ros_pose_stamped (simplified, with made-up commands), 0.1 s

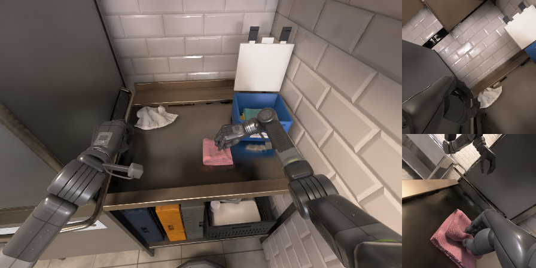R 542 -140 896, 12 37 -92, -8 93 37, 3, tips 14 35 125, 22 53 126, 0 53 127, -13 47 121, -28 48 109. L 463 179 1077, 61 -5 -79, -79 7 -61, 19, tips 15 -30 124, 21 -64 125, 4 -64 125, -13 -64 122, -28 -65 109. Base. Head -6 46. Camera 72 -8 1475, 69 -7 -72, -10 -100 0
right_pose: {position: {x: 0.5419, y: -0.1404, z: 0.8963}, orientation: {x: -0.026, y: 0.980, z: 0.188, w: 0.064}}
right_gripper: {position: 0.0032}
right_thumb: {thumb_x: 0.0139, thumb_y: 0.0348, thumb_z: 0.1246}
right_index: {index_x: 0.0218, index_y: 0.0525, index_z: 0.1263}
right_middle: {middle_x: 0.0005, middle_y: 0.0534, middle_z: 0.1275}
right_ring: {ring_x: -0.0131, ring_y: 0.0471, ring_z: 0.1213}
right_little: {little_x: -0.0280, little_y: 0.0485, little_z: 0.1093}
left_pose: {position: {x: 0.4631, y: 0.1787, z: 1.0772}, orientation: {x: -0.638, y: 0.698, z: -0.239, w: 0.219}}
left_gripper: {position: 0.0189}
left_thumb: {thumb_x: 0.0150, thumb_y: -0.0298, thumb_z: 0.1242}
left_index: {index_x: 0.0208, index_y: -0.0635, index_z: 0.1252}
left_middle: {middle_x: 0.0040, middle_y: -0.0638, middle_z: 0.1251}
left_ring: {ring_x: -0.0127, ring_y: -0.0636, ring_z: 0.1217}
left_little: {little_x: -0.0278, little_y: -0.0654, little_z: 0.1092}
base: {forward: 0.0000, left: 0.0000, turn_left: 0.000}
head: {pan: -0.098, tilt: 0.798}

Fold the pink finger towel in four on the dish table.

right_pose: {position: {x: 0.5417, y: -0.1402, z: 0.8957}, orientation: {x: -0.027, y: 0.980, z: 0.189, w: 0.064}}
right_gripper: {position: 0.0000}
right_thumb: {thumb_x: 0.0159, thumb_y: 0.0422, thumb_z: 0.1206}
right_index: {index_x: 0.0208, index_y: 0.0540, index_z: 0.1243}
right_middle: {middle_x: 0.0030, middle_y: 0.0574, middle_z: 0.1250}
right_ring: {ring_x: -0.0136, ring_y: 0.0618, ring_z: 0.1229}
right_little: {little_x: -0.0290, little_y: 0.0636, little_z: 0.1103}
left_pose: {position: {x: 0.4633, y: 0.1785, z: 1.0771}, orientation: {x: -0.638, y: 0.698, z: -0.239, w: 0.219}}
left_thumb: {thumb_x: 0.0150, thumb_y: -0.0299, thumb_z: 0.1242}
left_index: {index_x: 0.0208, index_y: -0.0637, index_z: 0.1253}
left_middle: {middle_x: 0.0039, middle_y: -0.0637, middle_z: 0.1251}
left_ring: {ring_x: -0.0129, ring_y: -0.0635, ring_z: 0.1211}
left_little: {little_x: -0.0277, little_y: -0.0654, little_z: 0.1092}
base: {forward: 0.0000, left: -0.0003, turn_left: 0.000}
head: {pan: -0.097, tilt: 0.799}
